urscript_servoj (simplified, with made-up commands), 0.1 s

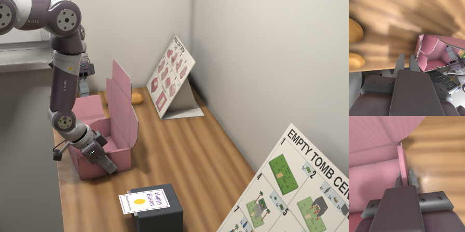R joints -17 54 37 100 12 -45 5, 443 -106 877, 56 2 -83, 2 -100 0, 14. L joints 19 51 21 91 47 35 -62, 444 224 948, 2 -44 -90, 1 -90 44, 16. Torso joints 857. Base. Camera 174 -1297 1673, 32 83 -46, 93 -36 1
right: servoj([-0.2970, 0.9494, 0.6380, 1.7478, 0.2119, -0.7811, 0.0810])
right: rq_move(218)
left: servoj([0.3358, 0.8901, 0.3609, 1.5818, 0.8198, 0.6097, -1.0752])
left: rq_move(211)
set_torso([0.857])
set_base([0.000, 0.000, 0.0000])

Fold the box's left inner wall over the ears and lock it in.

right: servoj([-0.3036, 0.9782, 0.6571, 1.7266, 0.2192, -0.8471, 0.0890])
right: rq_move(225)
left: servoj([0.3019, 0.8434, 0.3613, 1.6118, 0.8538, 0.6538, -1.0626])
left: rq_move(168)
